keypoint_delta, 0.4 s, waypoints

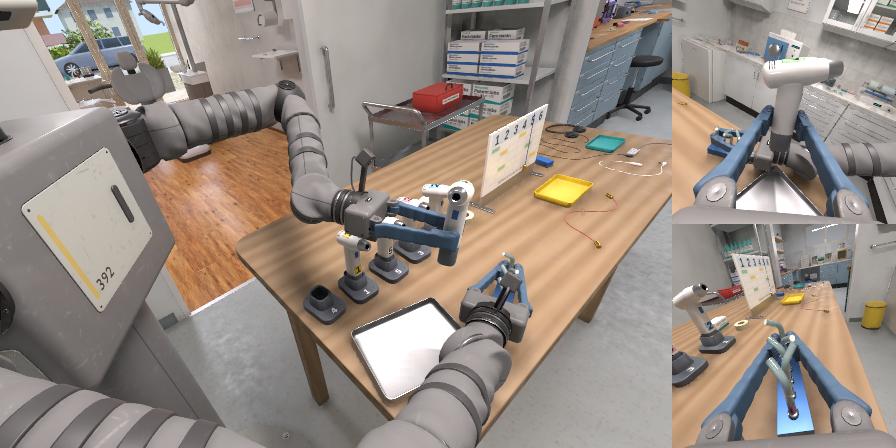R 289 482 490, 57 10 82, 82 0 -57, 6. L 140 314 412, 88 7 -47, -46 -14 -88, 32. Camera 1392, -7 56 83, 99 12 0

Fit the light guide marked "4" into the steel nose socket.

R508497510504499496494499504 L475500498517497525499514508
